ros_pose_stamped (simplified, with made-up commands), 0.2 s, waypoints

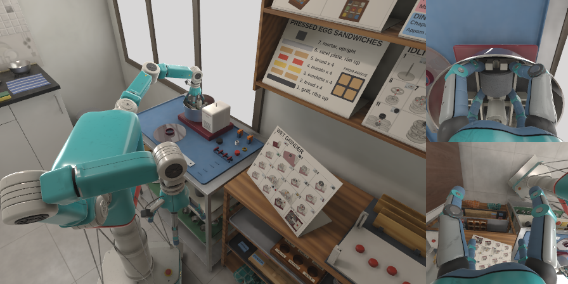R 315 -367 395, 0 0 -100, 0 100 0, 126, tips 0 -73 123, 72 0 123, 0 72 123, -72 0 123. L 368 726 118, -8 10 -99, 13 99 9, 59, tips 0 36 123, 36 0 123, 0 -37 123, -35 0 122. Base. Camera 384 -833 1035, 5 78 -63, 100 -7 0
right_pose: {position: {x: 0.3148, y: -0.3669, z: 0.3950}, orientation: {x: 0.001, y: -1.000, z: 0.000, w: 0.001}}
right_gripper: {position: 0.1261}
right_thumb: {thumb_x: 0.0000, thumb_y: -0.0726, thumb_z: 0.1232}
right_index: {index_x: 0.0724, index_y: 0.0000, index_z: 0.1233}
right_middle: {middle_x: 0.0000, middle_y: 0.0724, middle_z: 0.1233}
right_ring: {ring_x: -0.0724, ring_y: 0.0000, ring_z: 0.1233}
left_pose: {position: {x: 0.3678, y: 0.7258, z: 0.1181}, orientation: {x: -0.063, y: -0.996, z: -0.046, w: 0.041}}
left_gripper: {position: 0.0595}
left_thumb: {thumb_x: 0.0000, thumb_y: 0.0359, thumb_z: 0.1229}
left_index: {index_x: 0.0357, index_y: 0.0000, index_z: 0.1231}
left_middle: {middle_x: 0.0000, middle_y: -0.0370, middle_z: 0.1229}
left_ring: {ring_x: -0.0346, ring_y: 0.0000, ring_z: 0.1223}
base: {forward: 0.0000, left: 0.0000, turn_left: 0.000}

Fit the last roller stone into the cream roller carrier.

right_pose: {position: {x: 0.3145, y: -0.3667, z: 0.3952}, orientation: {x: 0.001, y: -1.000, z: 0.000, w: 0.001}}
right_index: {index_x: 0.0723, index_y: 0.0000, index_z: 0.1233}
right_ring: {ring_x: -0.0723, ring_y: 0.0000, ring_z: 0.1233}
left_pose: {position: {x: 0.3676, y: 0.7269, z: 0.1288}, orientation: {x: -0.062, y: -0.996, z: -0.047, w: 0.039}}
left_gripper: {position: 0.0612}
left_thumb: {thumb_x: 0.0000, thumb_y: 0.0362, thumb_z: 0.1227}
left_index: {index_x: 0.0363, index_y: 0.0000, index_z: 0.1226}
left_middle: {middle_x: 0.0000, middle_y: -0.0377, middle_z: 0.1229}
left_ring: {ring_x: -0.0376, ring_y: 0.0000, ring_z: 0.1223}
